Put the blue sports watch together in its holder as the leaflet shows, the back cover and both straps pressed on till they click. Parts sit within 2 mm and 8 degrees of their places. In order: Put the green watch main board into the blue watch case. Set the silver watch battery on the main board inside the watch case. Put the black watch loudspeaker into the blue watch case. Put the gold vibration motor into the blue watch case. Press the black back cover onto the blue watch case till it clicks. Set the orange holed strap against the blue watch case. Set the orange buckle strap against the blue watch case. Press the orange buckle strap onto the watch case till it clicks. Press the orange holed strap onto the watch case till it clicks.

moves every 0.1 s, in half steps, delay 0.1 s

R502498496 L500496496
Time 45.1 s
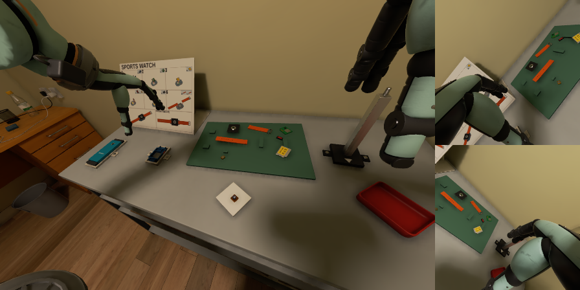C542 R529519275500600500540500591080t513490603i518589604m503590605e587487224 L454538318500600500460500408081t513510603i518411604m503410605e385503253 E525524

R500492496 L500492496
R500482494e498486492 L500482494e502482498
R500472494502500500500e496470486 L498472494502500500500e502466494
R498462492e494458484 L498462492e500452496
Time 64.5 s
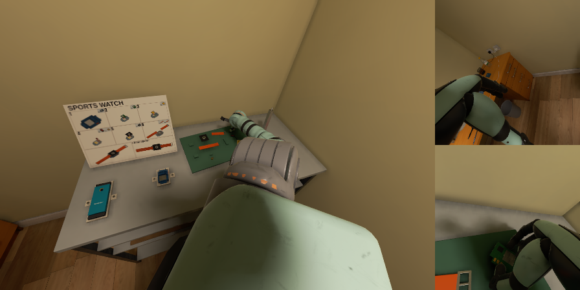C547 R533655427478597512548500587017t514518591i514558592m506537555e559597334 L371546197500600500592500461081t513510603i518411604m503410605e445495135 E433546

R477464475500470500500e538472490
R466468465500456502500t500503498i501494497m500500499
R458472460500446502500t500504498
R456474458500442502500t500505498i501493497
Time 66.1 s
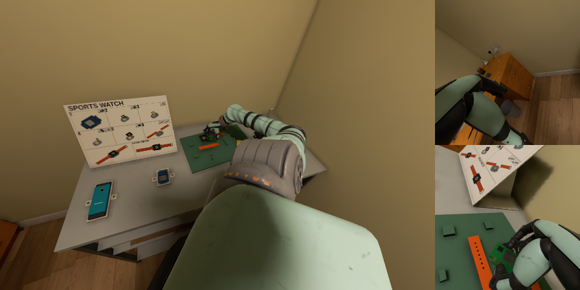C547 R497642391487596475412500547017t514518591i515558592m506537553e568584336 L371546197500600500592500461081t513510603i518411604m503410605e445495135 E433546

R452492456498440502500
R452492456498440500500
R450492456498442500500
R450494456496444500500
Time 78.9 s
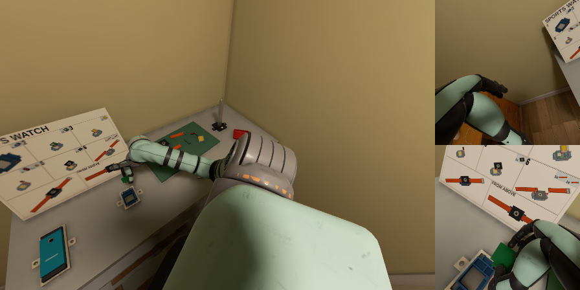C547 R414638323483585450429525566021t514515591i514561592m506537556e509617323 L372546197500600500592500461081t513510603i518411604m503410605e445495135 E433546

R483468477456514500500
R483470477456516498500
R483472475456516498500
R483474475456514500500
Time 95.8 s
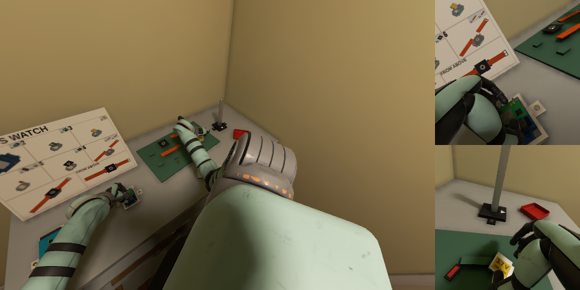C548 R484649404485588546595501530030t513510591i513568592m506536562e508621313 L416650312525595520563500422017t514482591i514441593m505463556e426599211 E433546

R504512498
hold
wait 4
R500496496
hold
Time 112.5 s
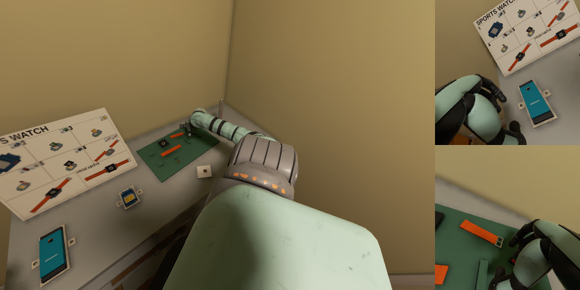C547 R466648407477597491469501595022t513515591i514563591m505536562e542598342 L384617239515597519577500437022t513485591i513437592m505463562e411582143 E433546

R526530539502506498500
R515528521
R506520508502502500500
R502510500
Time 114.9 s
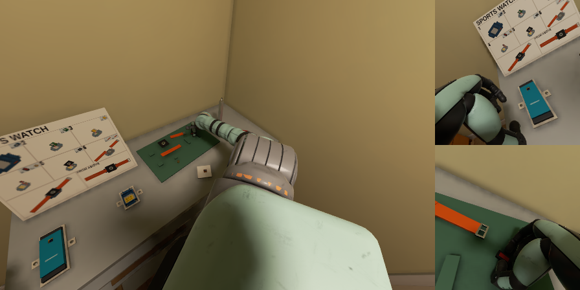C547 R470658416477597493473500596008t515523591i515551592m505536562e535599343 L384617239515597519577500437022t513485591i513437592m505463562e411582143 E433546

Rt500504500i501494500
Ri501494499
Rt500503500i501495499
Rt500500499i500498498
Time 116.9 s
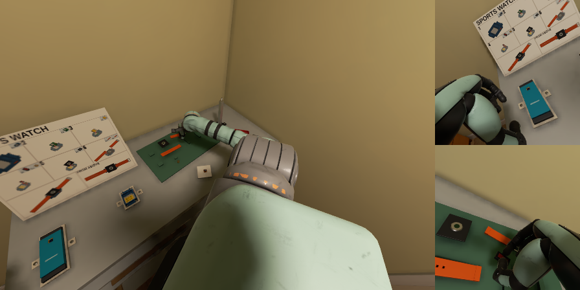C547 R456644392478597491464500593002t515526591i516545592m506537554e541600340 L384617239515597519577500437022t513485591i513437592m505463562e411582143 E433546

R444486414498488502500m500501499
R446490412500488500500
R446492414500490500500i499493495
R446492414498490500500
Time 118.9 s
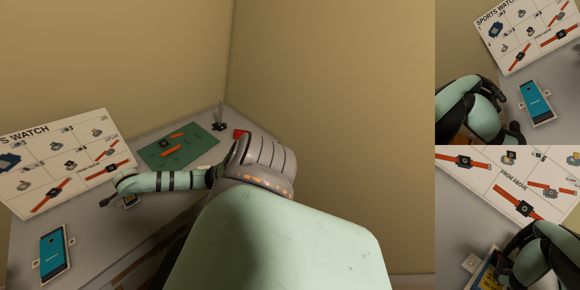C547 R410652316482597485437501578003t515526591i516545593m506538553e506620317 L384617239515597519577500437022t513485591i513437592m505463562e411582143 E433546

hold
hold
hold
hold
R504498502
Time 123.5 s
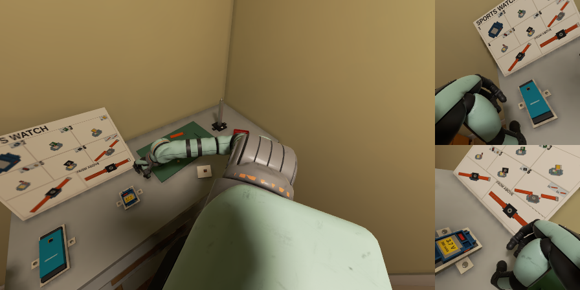C547 R429643334483594471411498546012t514522591i515557592m505537562e531597345 L384617239515597519577500437022t513485591i513437592m505463562e411582143 E433546

R583502572506450496500
R582508576508452496500e529440517
R577516571508454498500
R569526557506458498500
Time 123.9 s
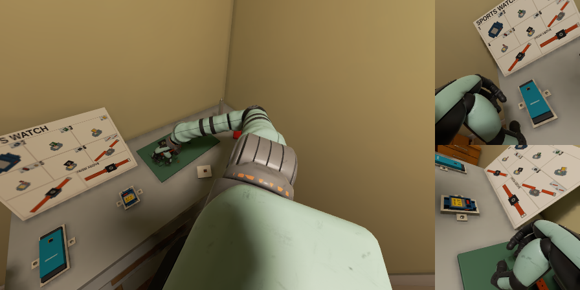C547 R446644350496596473400499510012t514522591i515557592m505537562e539578354 L384617239515597519577500437022t513485591i513437592m505463562e411582143 E433546

R552532542504468498500
R533538525504480498500
R519532511504488500500
R508522504i500499500
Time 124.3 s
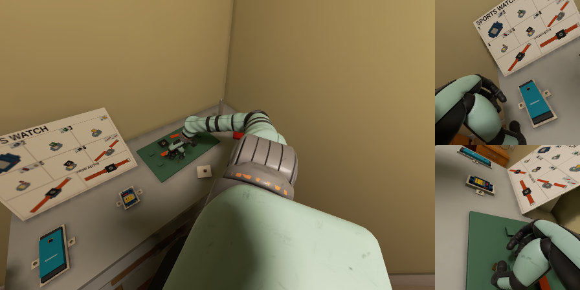C547 R458652361504597476401500486012t514522591i515557592m505537562e541582351 L384617239515597519577500437022t513485591i513437592m505463562e411582143 E433546

R502512500
hold
hold
hold
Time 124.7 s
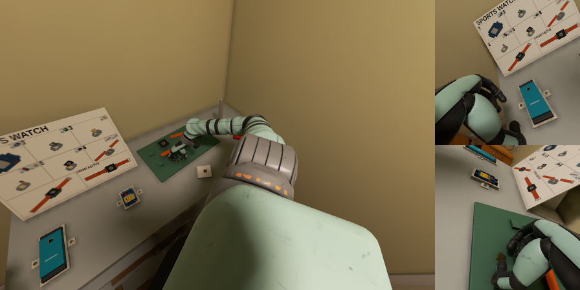C547 R459656362504597477401500483012t514522591i515556592m505537562e540585351 L384617239515597519577500437022t513485591i513437592m505463562e411582143 E433546

hold
hold
R500496496
hold
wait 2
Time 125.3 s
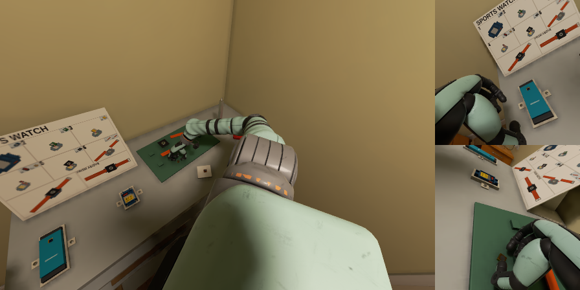C547 R458656361504597477401500483012t514522591i515556592m505537562e540585351 L384617239515597519577500437022t513485591i513437592m505463562e411582143 E433546

R498504498t500505500i500495500
R494510498
R494510498i500495500
R498506500i501495500
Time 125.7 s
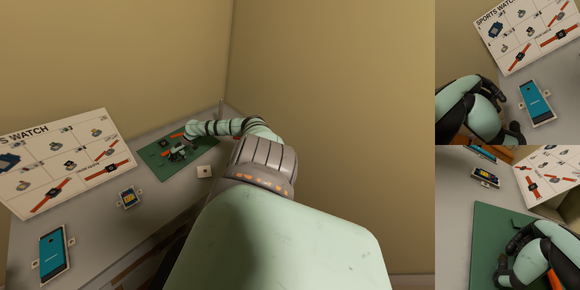C547 R458657361504597477401500483006t514526591i515553592m505537562e539586350 L384617239515597519577500437022t513485591i513437592m505463562e411582143 E433546

Ri501495500
Rt501502500i501495500
Rt500502500i500495500
Rt500499499i500499499
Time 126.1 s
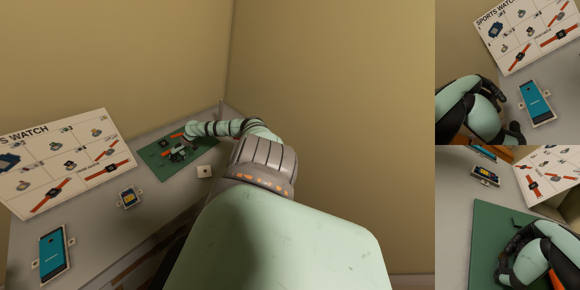C547 R457658362504597477401500483002t515528591i516548592m505537562e538587350 L384617239515597519577500437022t513485591i513437592m505463562e411582143 E433546

Rt500501498i500497498m500500499
Rt501503498i501496497m500500497
hold
Rt501506498i501495498m500500497
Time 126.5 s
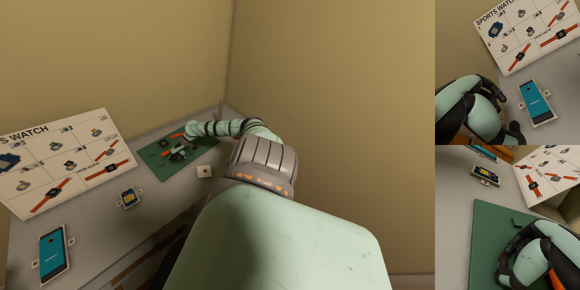C547 R457658362504597477401500483002t515527590i516547592m505537560e538587350 L384617239515597519577500437022t513485591i513437592m505463562e411582143 E433546

R502494498t500504499i500497499m500500497
R502492498
R500488498t500503499m500500498
R500486498
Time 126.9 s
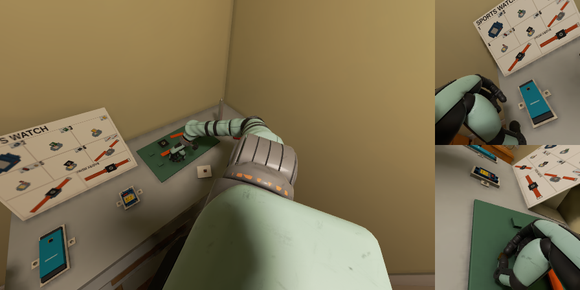C547 R457658362504597477401500483002t514527591i515547592m505537557e539586350 L384617239515597519577500437022t513485591i513437592m505463562e411582143 E433546

R500480496
R498472494500504500500
R487460485498510500500
R475452475500518500500
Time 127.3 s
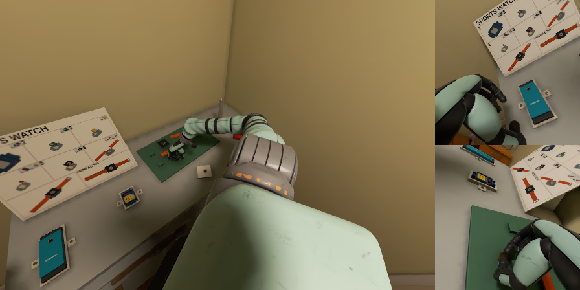C547 R457653361504597477401500486002t514527591i515547592m505537556e540584351 L384617239515597519577500437022t513485591i513437592m505463562e411582143 E433546

R454452456500532500500
R437458439500544500500t501504498i501496498m500500499
R431466429500548500500t501505498
R427476425498550500500i501495497m500500498
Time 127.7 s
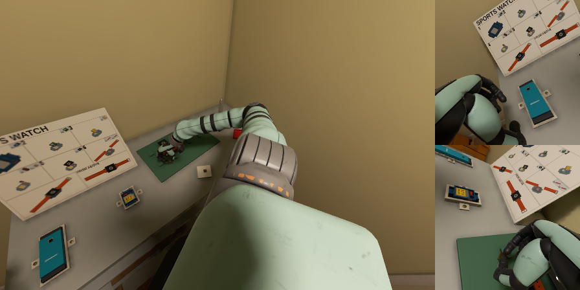C547 R446644350498597477401501512002t515527591i516546592m505537556e539576355 L384617239515597519577500437022t513485591i513437592m505463562e411582143 E433546

R425484427498552502500t500506497i501494497
R425488431500554502500t500507497m500501498
R427494433500554502500
R427504431500552500500t501507497i501494496
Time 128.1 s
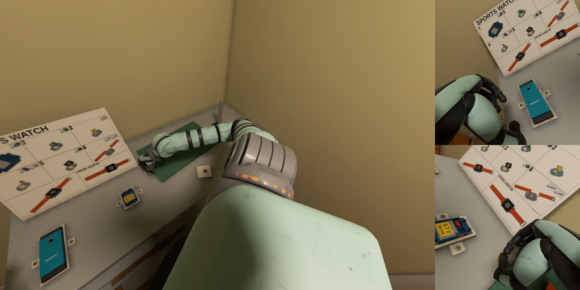C547 R429641334489597478412501548002t514527591i516546592m505538554e529589350 L384617239515597519577500437022t513485591i513437592m505463562e411582143 E433546

R433516435502548500500
R443526445502540500500
R462536460500528500500
R479538475500516500500
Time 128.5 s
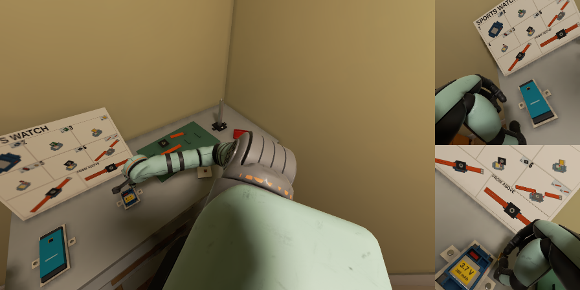C547 R416646321483597483433501574002t514527591i515547592m505538553e512608336 L384617239515597519577500437022t513485591i513437592m505463562e411582143 E433546

R493530488500508500500t501506497i501495497
R500518498t501504498i501496498
R502508500t501503498i501497498m500499501
Rm500499502
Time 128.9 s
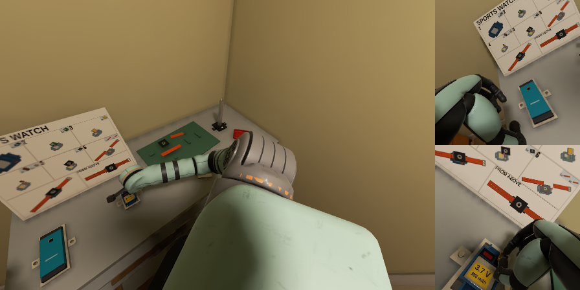C547 R414652319482597484437501578002t515527591i516547592m505538553e508612330 L384617239515597519577500437022t513485591i513437592m505463562e411582143 E433546

hold
Rt500503499
hold
hold
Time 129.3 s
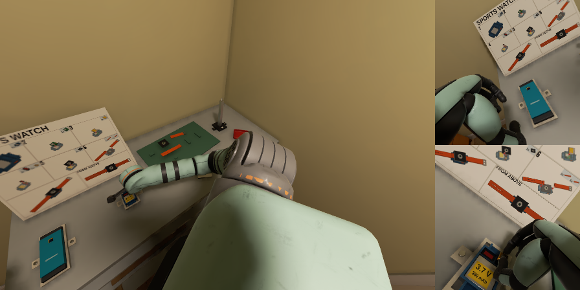C547 R414652319482597484437501577002t515527591i516546592m505537555e509612330 L384617239515597519577500437022t513485591i513437592m505463562e411582143 E433546

R504498502
hold
hold
hold
R502504500500508502500
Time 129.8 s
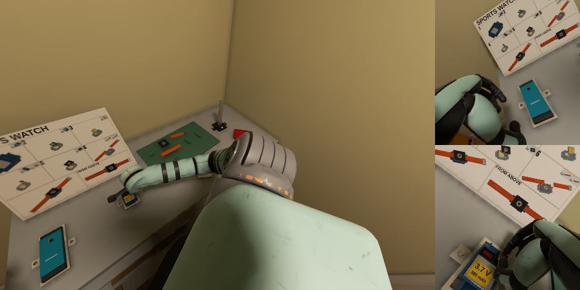C547 R414652319482597484437501577002t515527591i516546592m505537555e509612330 L384617239515597519577500437022t513485591i513437592m505463562e411582143 E433546

R502510502500512502500
R500510502500508500500
R500506500500504500500
R502502498
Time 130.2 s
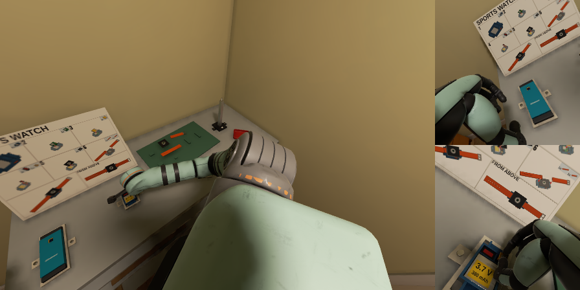C547 R414654319481597485441501581002t515527591i516546592m505537555e509613328 L384617239515597519577500437022t513485591i513437592m505463562e411582143 E433546

R502502500
R502502500
R502502500
R502500502
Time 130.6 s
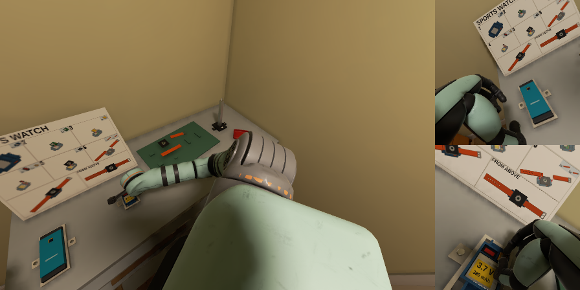C547 R414656319480597485442501581002t515527591i516546592m505537555e509614328 L384617239515597519577500437022t513485591i513437592m505463562e411582143 E433546

R502498504
R502498502
R502500500
hold
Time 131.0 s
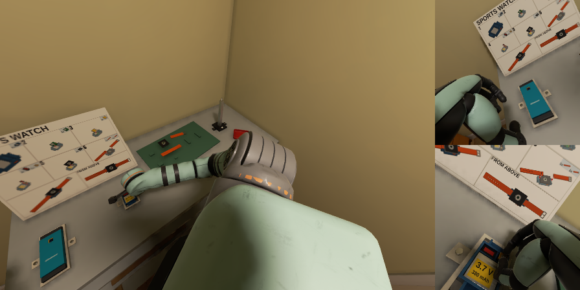C547 R414656320480597485442501581002t515527591i516546592m505537555e509614328 L384617239515597519577500437022t513485591i513437592m505463562e411582143 E433546

hold
hold
Rt500502499i500499499
Rt500500499i500499500
Rt500499500i500501500
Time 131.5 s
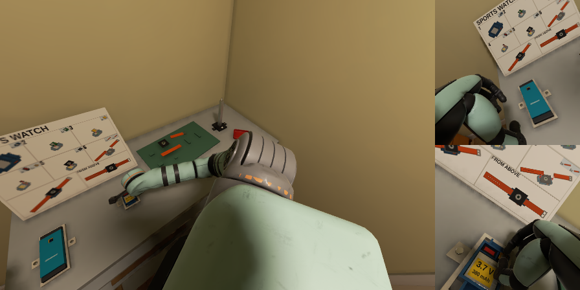C547 R414656320480597485442501581002t515527591i516546592m505537555e509614328 L384617239515597519577500437022t513485591i513437592m505463562e411582143 E433546

Rt500498500i500502500
Rt500497500i500504500
Rt500492500i499510500m500500503
Rt499488501i498514500m500500505
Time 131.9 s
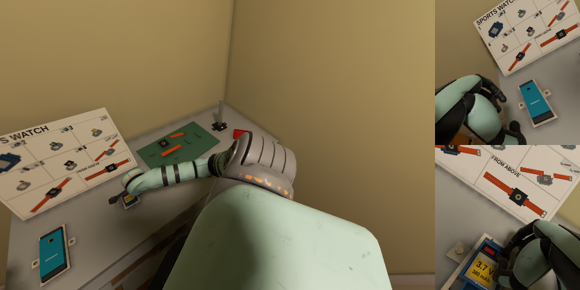C547 R414656320480597485442501581006t514525590i516549592m505537555e509614328 L384617239515597519577500437022t513485591i513437592m505463562e411582143 E433546

Rt498485502i497517500m500500505
Rt499488502i498514500m500500504
Rt499494500
hold
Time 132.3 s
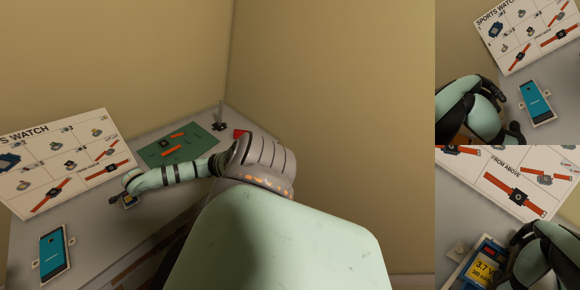C547 R414656320480597485442501581031t513509592i513568592m505537561e509614328 L384617239515597519577500437022t513485591i513437592m505463562e411582143 E433546

Rm500500501
R502496500
R502492500
R502482500
R502472504500502500500
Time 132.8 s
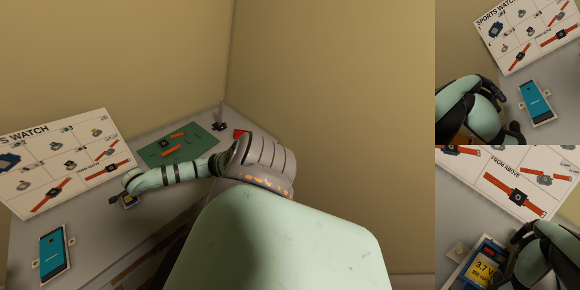C547 R414656320480597485442501581032t513508592i513570592m505537562e509614328 L384617239515597519577500437022t513485591i513437592m505463562e411582143 E433546

R507462518500512500500
R514454537500524500500
R521454561500534500500e500498502
R526464579500546500500e498500500
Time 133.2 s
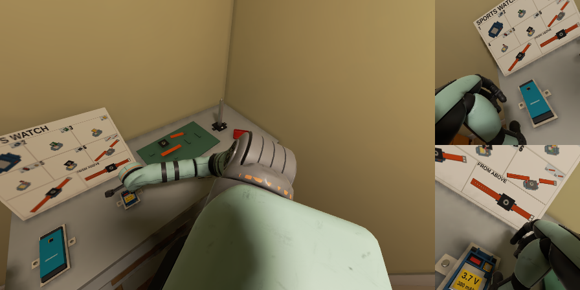C547 R415648324479597487450501586032t513508592i513570592m505537562e509614328 L384617239515597519577500437022t513485591i513437592m505463562e411582143 E433546

R528474589502552500500e494504492
R528482593502554500500e488506491
R528486593502556500500e482502491
R530492591502556500500e476500493
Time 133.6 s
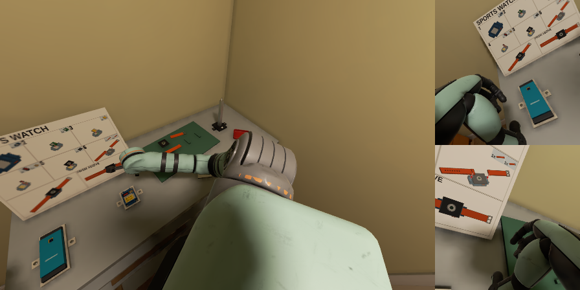C547 R420642344475597495484501599032t513508592i513570592m505537562e508614327 L384617239515597519577500437022t513485591i513437592m505463562e411582143 E433546

R530494593502554500500e472496497
R528498593502554500500e464492500
R528504593502556500500e458484506
R528508593502556500500e454478510
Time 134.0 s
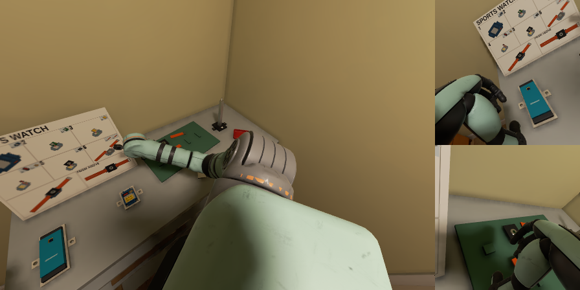C547 R425642364475597505525501597032t513508592i513570592m505537562e503613326 L384617239515597519577500437022t513485591i513437592m505463562e411582143 E433546

R526514587502552500500e455472514
R524524579502548498500e453466520
R521532565502538500500
R514536543502526500500
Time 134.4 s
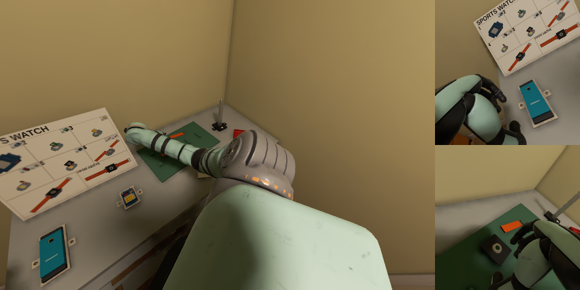C547 R430646384480597514560501580032t513508592i513570592m505537562e493608329 L384617239515597519577500437022t513485591i513437592m505463562e411582143 E433546

R509530526502516500500
R506522510
R504512502
hold
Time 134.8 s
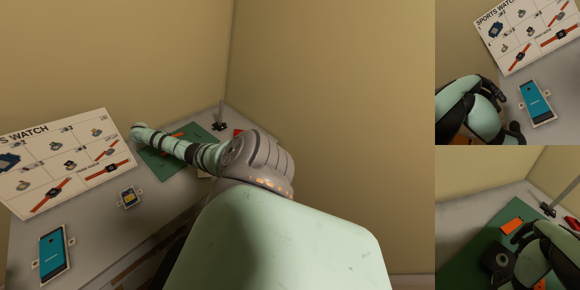C547 R432653391482597517570500571032t513508592i513570592m505537562e489604330 L384617239515597519577500437022t513485591i513437592m505463562e411582143 E433546

hold
R502496498
hold
R504498498
R506502500498500500500
R506504502
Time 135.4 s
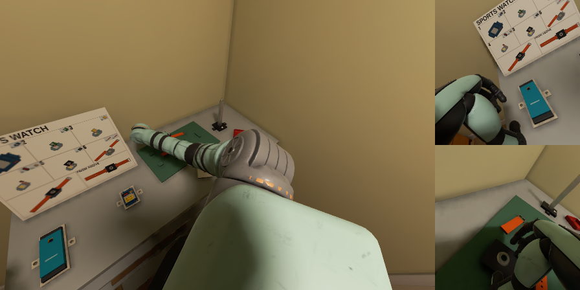C547 R432654391482597518570500571032t513508592i513570592m505537562e489604330 L384617239515597519577500437022t513485591i513437592m505463562e411582143 E433546

R504506500
R504506498
R502504498
hold
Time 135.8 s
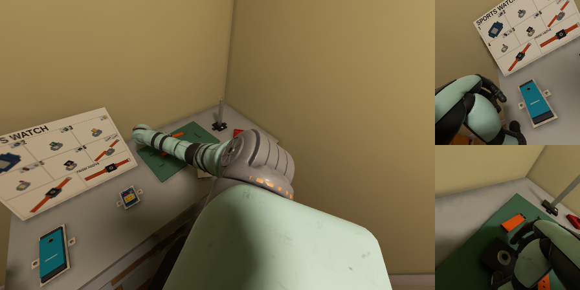C547 R432656391482597517570501571032t513508592i513570592m505537562e489604331 L384617239515597519577500437022t513485591i513437592m505463562e411582143 E433546

R502498498
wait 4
Rt500503499i500497500
Rt500505499i500495500
hold
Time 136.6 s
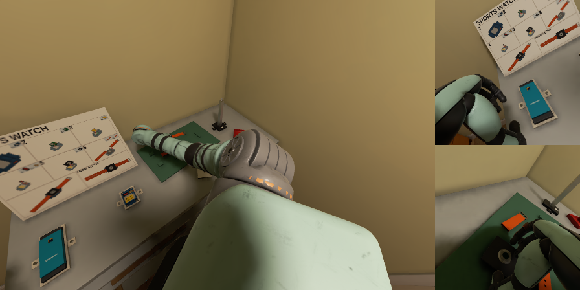C547 R432656391482597517570501571030t513510591i513569592m505537562e489604330 L384617239515597519577500437022t513485591i513437592m505463562e411582143 E433546

Rt501505500i501495500
R502496500t500502499i500498499
Rt500504500i500496499m500500498
Rt500504499m500500497
Rt500505499i500495499
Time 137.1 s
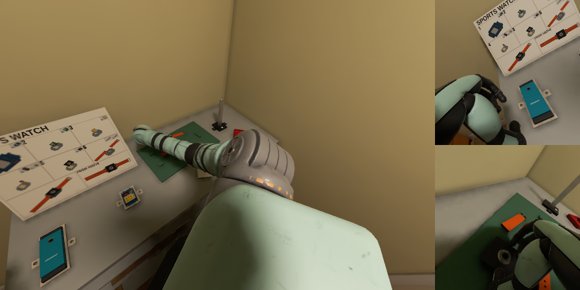C547 R432656391482597517570501571026t513512591i513566591m505537562e489604331 L384617239515597519577500437022t513485591i513437592m505463562e411582143 E433546

Rt501506499i501494499m500500497
R502496498t500507499i501493498
R502494498m500500497
R502490500
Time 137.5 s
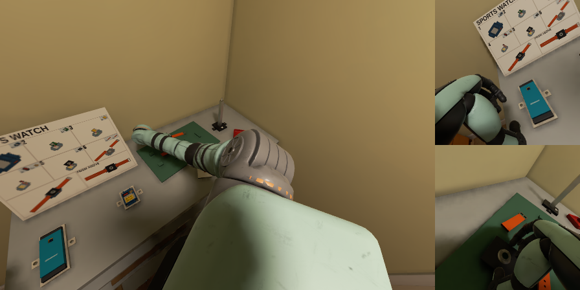C547 R432656391482597517570501571026t513513591i513566592m505537558e489604331 L384617239515597519577500437022t513485591i513437592m505463562e411582143 E433546

R502484498
R500476496500498500500m500500498
R500470492500492500500
R497466484500482500500
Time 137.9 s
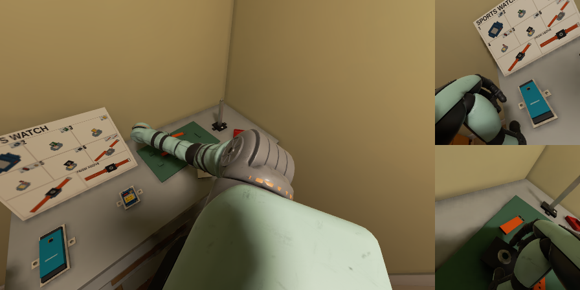C547 R432653391482597516569501572026t513513591i513566592m505537555e489604330 L384617239515597519577500437022t513485591i513437592m505463562e411582143 E433546

R495464472500470500500m500501498
R494466462498458498500
R492470454498448498500e554512508
R488476451500444500500e559506515
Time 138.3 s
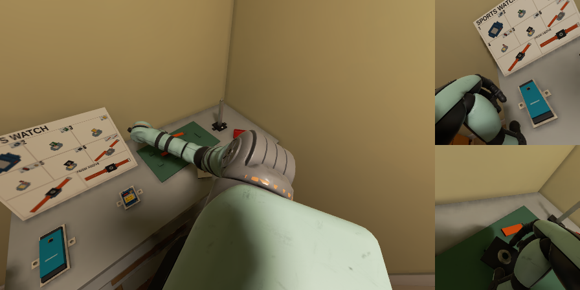C547 R431646384479597511548501588027t513513591i513566592m505538553e497608330 L384617239515597519577500437022t513485591i513437592m505463562e411582143 E433546

R488482451498444500500
R488486451498442500500
R488488453498442500500
R488490453498444500500
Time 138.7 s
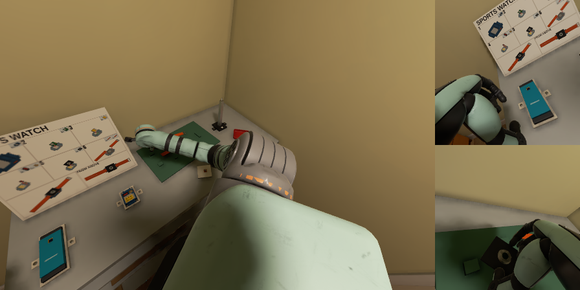C547 R428642373477597501507500600027t513513591i513566592m505538553e509609334 L384617239515597519577500437022t513485591i513437592m505463562e411582143 E433546

R488490451498444500500e537480524
R488492451500442500500
R486492453500442500500
R488494453498444500500
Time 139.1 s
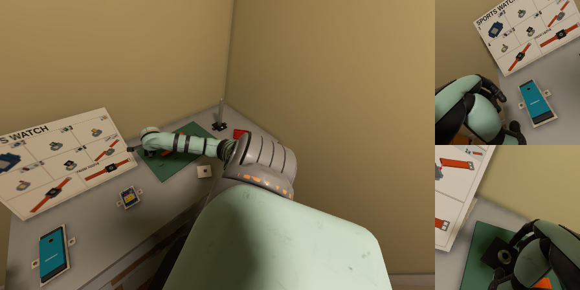C547 R426641362480598492464500593027t513513591i513566592m505538553e517606339 L384617239515597519577500437022t513485591i513437592m505463562e411582143 E433546

R488494453498444500500
R486494451498442500500
R486496451498442500500
R486496453500444500500
